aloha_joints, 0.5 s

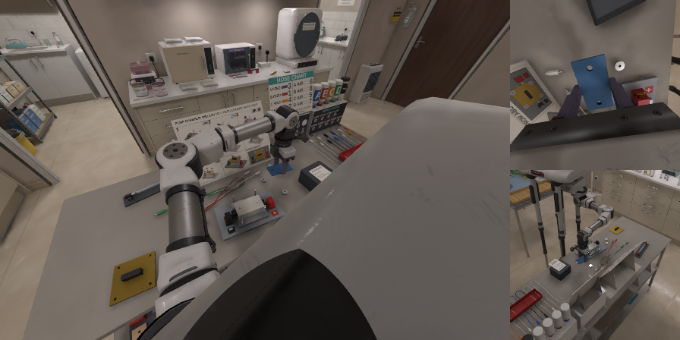R joints 16 97 91 84 82 91 10, 543 -493 105, -1 1 -100, -94 34 1, 51. Torso joints 650. Base. Camera 230 -56 596, 53 -49 -69, -68 -73 0
[0.284, 1.690, 1.580, 1.461, 1.438, 1.580, 0.169, 0.46, 0.650, 0.000, 0.000, 0.000]

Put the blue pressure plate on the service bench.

[0.453, 1.590, 1.668, 1.212, 1.519, 1.494, 0.252, 0.42, 0.650, 0.000, 0.000, 0.000]
